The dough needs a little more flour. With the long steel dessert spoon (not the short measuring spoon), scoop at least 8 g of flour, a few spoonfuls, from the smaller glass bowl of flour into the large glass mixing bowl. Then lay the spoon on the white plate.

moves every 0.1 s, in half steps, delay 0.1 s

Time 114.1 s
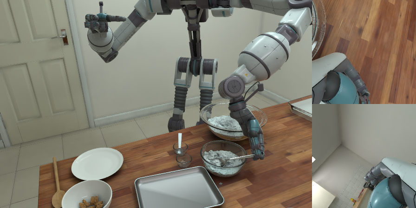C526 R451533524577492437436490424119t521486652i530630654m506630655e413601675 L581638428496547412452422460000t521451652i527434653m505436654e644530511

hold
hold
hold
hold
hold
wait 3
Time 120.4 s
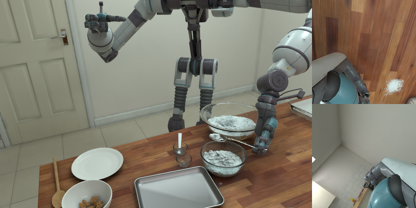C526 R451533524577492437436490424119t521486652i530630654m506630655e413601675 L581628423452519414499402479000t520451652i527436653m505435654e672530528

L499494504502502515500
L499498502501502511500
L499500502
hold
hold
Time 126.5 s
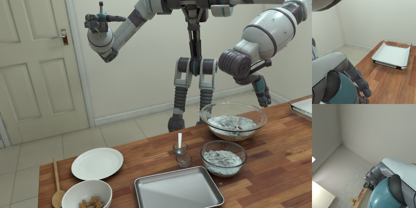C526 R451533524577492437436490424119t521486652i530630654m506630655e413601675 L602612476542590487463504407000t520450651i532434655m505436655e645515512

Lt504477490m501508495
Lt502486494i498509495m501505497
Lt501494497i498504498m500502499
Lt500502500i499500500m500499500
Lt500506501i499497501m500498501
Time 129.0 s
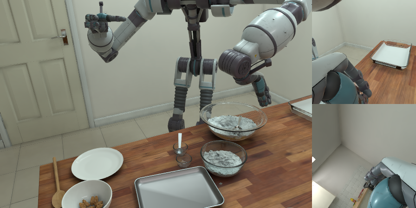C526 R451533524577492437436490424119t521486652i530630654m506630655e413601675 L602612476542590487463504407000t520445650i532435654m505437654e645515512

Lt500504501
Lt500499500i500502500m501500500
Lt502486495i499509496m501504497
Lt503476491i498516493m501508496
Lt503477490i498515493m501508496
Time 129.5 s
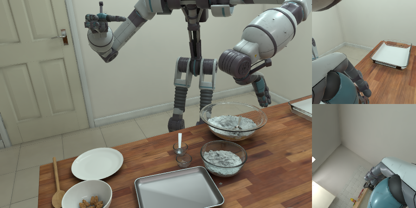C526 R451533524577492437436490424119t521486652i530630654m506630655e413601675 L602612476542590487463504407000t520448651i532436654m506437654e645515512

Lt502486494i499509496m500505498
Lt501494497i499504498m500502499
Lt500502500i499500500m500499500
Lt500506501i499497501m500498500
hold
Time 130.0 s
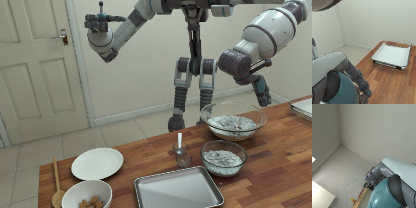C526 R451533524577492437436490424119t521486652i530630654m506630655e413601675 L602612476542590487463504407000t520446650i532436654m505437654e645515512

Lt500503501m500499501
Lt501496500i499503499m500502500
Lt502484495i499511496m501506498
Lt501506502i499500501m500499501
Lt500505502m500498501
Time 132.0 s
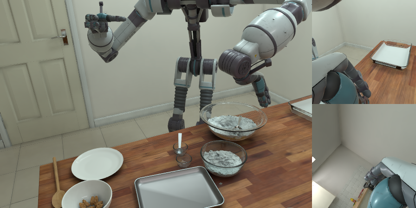C526 R451533524577492437436490424119t521486652i530630654m506630655e413601675 L602612476542590487463504407000t520450651i531436654m506437654e645515512

hold
hold
hold
Lt501499501i500501500
hold
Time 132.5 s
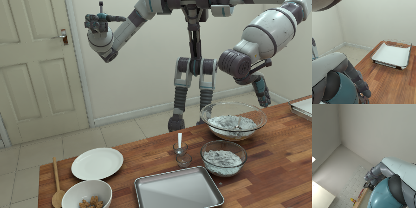C526 R451533524577492437436490424119t521486652i530630654m506630655e413601675 L602612476542590487463504407000t520450651i531436654m506437654e645515512

Li500502499
Lt501498500i499502499
Lt502498500i499502499
hold
hold
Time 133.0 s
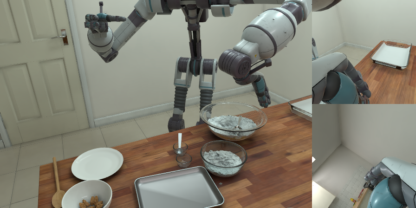C526 R451533524577492437436490424119t521486652i530630654m506630655e413601675 L602612476542590487463504407000t520450652i530436654m506436654e645515512

hold
hold
hold
Lt501499500
hold
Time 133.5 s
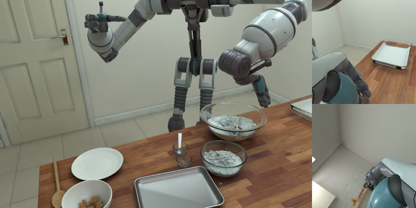C526 R451533524577492437436490424119t521486652i530630654m506630655e413601675 L602612476542590487463504407000t520450653i530436654m506436654e645515512

Lt501499499
hold
hold
Li500502500
hold
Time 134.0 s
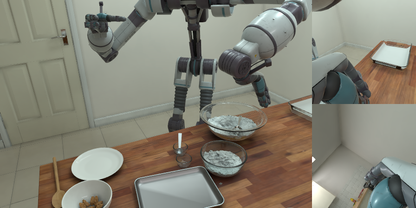C526 R451533524577492437436490424119t521486652i530630654m506630655e413601675 L602612476542590487463504407000t520450652i530436654m506436654e645515512

hold
hold
hold
Lt502498500i499502499
hold
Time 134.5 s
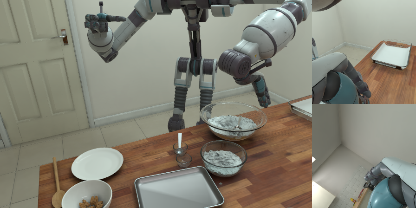C526 R451533524577492437436490424119t521486652i530630654m506630655e413601675 L602612476542590487463504407000t520450652i530436655m506436654e645515512

hold
Lt501498500i501501500
hold
Li500502499
hold
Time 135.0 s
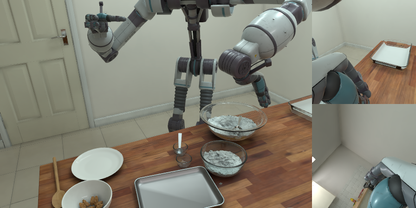C526 R451533524577492437436490424119t521486652i530630654m506630655e413601675 L602612476542590487463504407000t520450653i530436655m506436654e645515512

Li499502499
hold
hold
hold
hold
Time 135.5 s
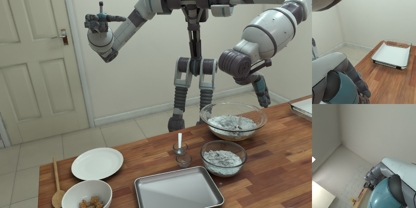C526 R451533524577492437436490424119t521486652i530630654m506630655e413601675 L602612476542590487463504407000t520450653i530436655m506436654e645515512

hold
hold
hold
hold
hold
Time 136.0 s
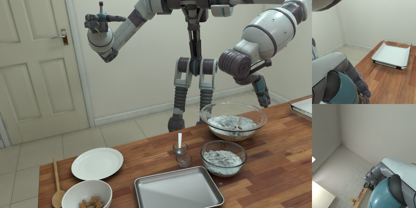C526 R451533524577492437436490424119t521486652i530630654m506630655e413601675 L602612476542590487463504407000t520450653i530436655m506436654e645515512

hold
hold
hold
hold
L499500504496496501500
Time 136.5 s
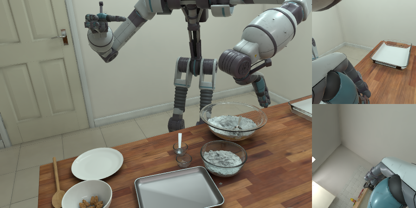C526 R451533524577492437436490424119t521486652i530630654m506630655e413601675 L602612476542590487463504407000t520450653i530436655m506436654e645515512

L495502511491488502500t502500499i500500499m500498500
L490506520484478504500t501506500i500492500m500492500
L485510529477470506500t501511501i500488501m500487501
L484512535471464506500t501511501i500488501m500488501
L481512536469460508500i500493500e541496522
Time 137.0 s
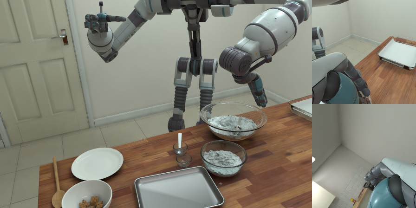C526 R451533524577492437436490424119t521486652i530630654m506630655e413601675 L600613479542589483476493403006t521456653i530429655m506429654e649516513

L481512538468460510500e541496522
L481512538468460510500e543498525
L480514540468458510500
L479510538466458509500
L481516538468458510500
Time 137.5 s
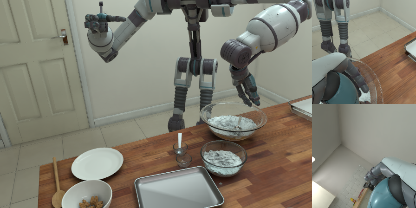C526 R451533524577492437436490424119t521486652i530630654m506630655e413601675 L595616488545585473513464408020t522462653i530422655m506422655e660516519

L479516538468460510500
L479516536469462508500
L479518536471462508500e521500514
L480524534471462508500e521506514
L481528532471464508500e516512511
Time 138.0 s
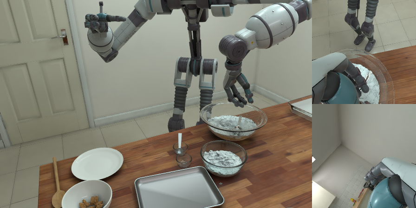C526 R451533524577492437436490424119t521486652i530630654m506630655e413601675 L590620498551579466545442432020t522462653i530422655m506422655e667517524

L482532532473466509500e510516509
L484542533475470507500e505520504
L484544527477474508500e498520499
L487548523479476507500
L490544520482480503500
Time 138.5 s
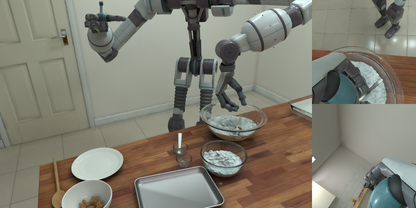C526 R452533524577492437436490424119t521486652i530630654m506630655e413601675 L585629506557574464565433464020t522462653i530422655m506421655e668521525

L491542518486484504500
L492532512491490504500
L498520508493494502500
L499508504496496501500
hold
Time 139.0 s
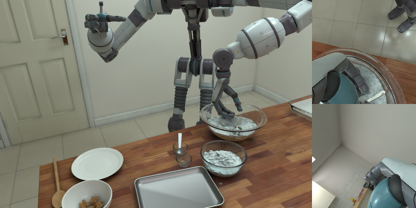C526 R451533524577492437436490424119t521486652i530630654m506630655e413601675 L584638509560571464570431482020t522462653i530422655m506421655e666526523

hold
hold
R500500500
hold
hold
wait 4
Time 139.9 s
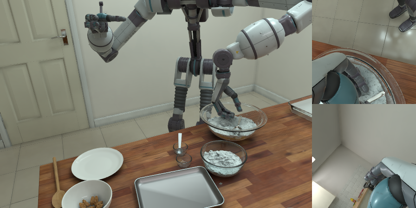C526 R451533524577492437436490424119t521486652i530630654m506630655e413601675 L583639509560571464571431483020t522462653i530422655m506421655e666527523

L502506499
L505510497
L506516493502502501500
L509520492
L509520492
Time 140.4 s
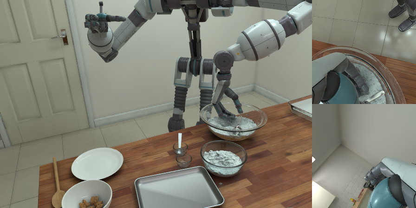C526 R451533524577492437436490424119t521486652i530630654m506630655e413601675 L584641508560571464570431482020t522462653i530422655m506421655e666527523

L510518493
L510514493
L512514495
L507512496
L505508495e497496497
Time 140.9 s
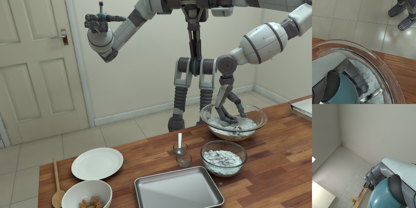C526 R451533524577492437436490424119t521486652i530630654m506630655e413601675 L587645507560572464571432482020t522462653i530422655m506422655e667529524

L503504497m500500499
hold
hold
hold
Lm500499501
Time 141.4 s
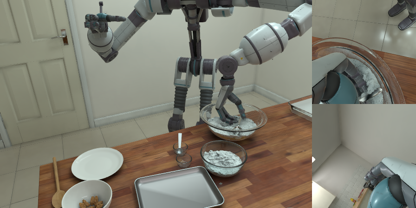C526 R451533524577492437436490424119t521486652i530630654m506630655e413601675 L587646506560572464571432482019t522462653i530422655m506422654e667528524

hold
hold
hold
Lm499499501
Li501499500
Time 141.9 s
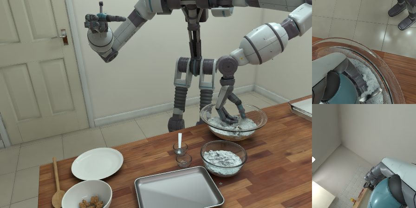C526 R451533524577492437436490424119t521486652i530630654m506630655e413601675 L587646506560572464571432482020t522462653i530422655m506422654e667528524

hold
hold
Lm501500500
hold
Li499499500
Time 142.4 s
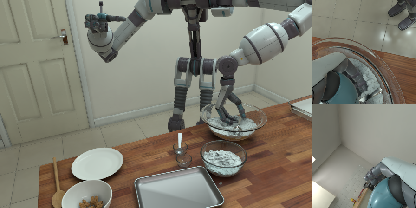C526 R451533524577492437436490424119t521486652i530630654m506630655e413601675 L587646506560572464571432482020t522462653i531422654m506422655e667528524

hold
Lm500500499
hold
hold
Li500498501
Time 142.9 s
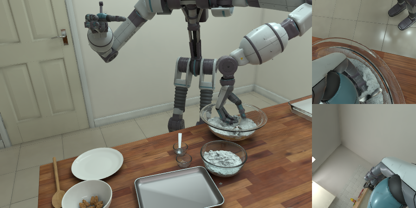C526 R451533524577492437436490424119t521486652i530630654m506630655e413601675 L587646506560572464571432482020t522462653i530422654m506422654e667528524

Lm500499501
hold
Lm500499501
Li501500500
hold
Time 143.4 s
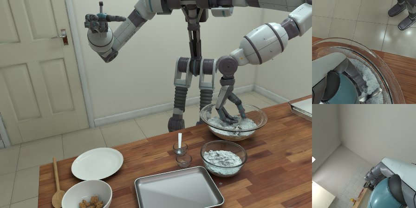C526 R451533524577492437436490424119t521486652i530630654m506630655e413601675 L587646506560572464571432482020t522462653i530421655m506422655e667528524

hold
hold
Li499500500
hold
hold
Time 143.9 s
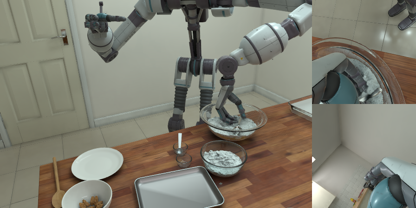C526 R451533524577492437436490424119t521486652i530630654m506630655e413601675 L587646506560572464571432482020t522462653i530422655m506422655e667528524

hold
hold
hold
Lm500499500
hold
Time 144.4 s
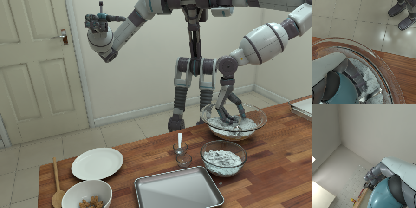C526 R451533524577492437436490424119t521486652i530630654m506630655e413601675 L587646506560572464571432482020t522462653i529422655m506422655e667528524

Lt500497500i500503500m500503500
L502502499t500495500i500506500m500505500
L504502499m500505500
Lt500495500i500506500m500505500
Lt500496500i500506500m500505500
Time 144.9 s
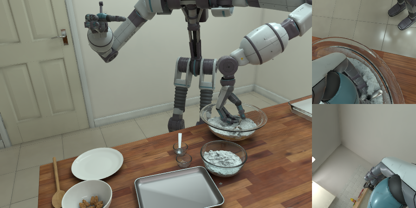C526 R451533524577492437436490424119t521486652i530630654m506630655e413601675 L588646506560572464571432482010t522458653i529428655m506427654e667528524

Lt500496500i500506500m500505500
Lt499500500i500507500m500505500
Li500502499m500505500
Lm500505500
Lt500498499i500501499m500501499
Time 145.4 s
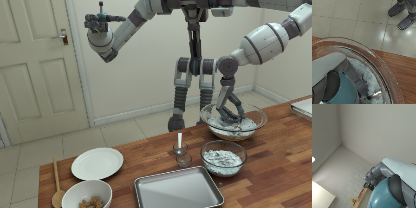C526 R451533524577492437436490424119t521486652i530630654m506630655e413601675 L588646506560572464571432482002t521457654i530434655m506434655e667528524

Lt501488497i500509498m500502498
Lt502477492i499517494m501506496
Lt504469487i499522490m501509495
hold
hold
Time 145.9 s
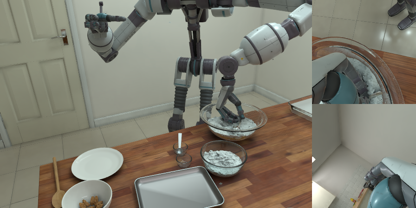C526 R451533524577492437436490424119t521486652i530630654m506630655e413601675 L588646506560572464571432482000t521454653i529437654m506436654e667528524

hold
hold
hold
hold
hold
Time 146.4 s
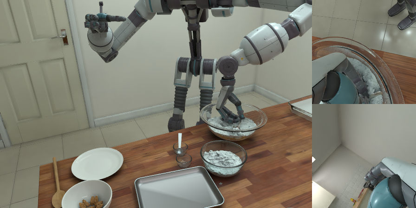C526 R451533524577492437436490424119t521486652i530630654m506630655e413601675 L588646506560572464571432482000t521453653i529437654m506435654e667528524

hold
hold
hold
hold
hold
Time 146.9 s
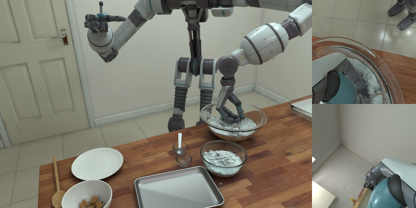C526 R451533524577492437436490424119t521486652i530630654m506630655e413601675 L588646506560572464571432482000t521453653i529437654m506435654e667528524

hold
hold
hold
hold
hold
hold
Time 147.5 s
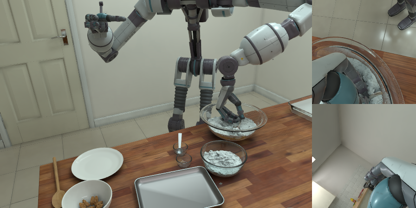C526 R451533524577492437436490424119t521486652i530630654m506630655e413601675 L588646506560572464571432482000t521453653i529437654m506435654e667528524

hold
hold
hold
hold
hold
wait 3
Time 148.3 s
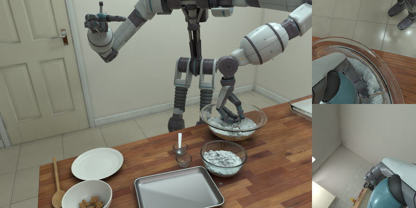C526 R451533524577492437436490424119t521486652i530630654m506630655e413601675 L588646506560572464571432482000t521453653i529437654m506435654e667528524

hold
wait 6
Lt503472489i499520491
Lt503479492i500513494m500504497
Lt501494498i499499499m500496500
Lt500504500i499491500m500491501
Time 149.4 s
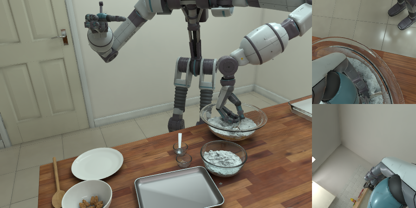C526 R451533524577492437436490424119t521486652i530630654m506630655e413601675 L588646506560572464571432482000t522453653i531437655m506435653e667528524

Lt500506500i500487501m500491501
Lt500507501i500490500m500492501
Lt500504501m500494501
Lt500501501i499497500
Lt500499500
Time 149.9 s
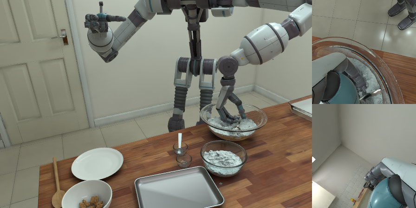C526 R451533524577492437436490424119t521486652i530630654m506630655e413601675 L588646506560572464571432482016t522460653i530424654m506424655e667528524

Lm499499500
Li500499500m499500500
L501502498
L502504499i501500500
L502504499m500501500
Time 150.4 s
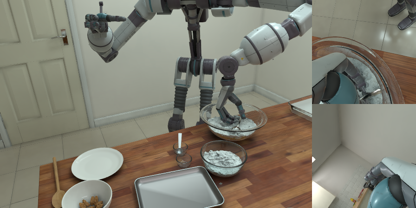C526 R451533524577492437436490424119t521486652i530630654m506630655e413601675 L588646506560572464571432482015t522459653i529424654m505424654e667528524

L505504497i500501501m501501501
hold
hold
hold
hold
